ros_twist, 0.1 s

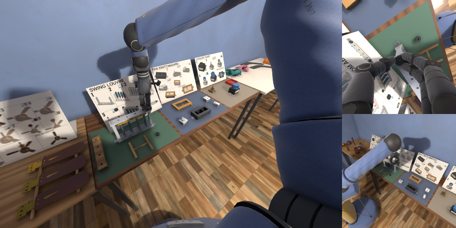R 707 -11 173, 0 0 -100, -98 21 0, 15, tips 0 -20 177, 15 17 178, -15 18 178. Base. Camera 139 -22 589, 73 -17 -66, -23 -97 0

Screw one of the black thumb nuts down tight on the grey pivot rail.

twist: {linear: {x: 0.000, y: 0.000, z: 0.000}, angular: {x: -0.01, y: -0.01, z: -1.87}}
gripper: {position: 0.001}
thumb: {thumb_x: 0.000, thumb_y: 0.000, thumb_z: 0.000}
index: {index_x: 0.000, index_y: 0.000, index_z: 0.000}
middle: {middle_x: 0.000, middle_y: 0.000, middle_z: 0.000}
cmd_vel: {linear: {x: 0.000, y: 0.000}, angular: {z: 0.00}}
